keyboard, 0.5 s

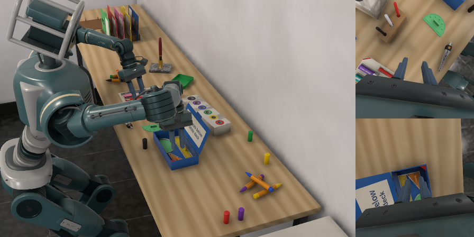R 0 946 1294, 9 97 -24, -93 -1 -37, 21. L -167 943 1663, 27 92 -27, -71 1 -70, 37. Base. Camera 1020, 0 54 84, 100 0 0

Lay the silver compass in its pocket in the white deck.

L> a4 f3 s23 e7
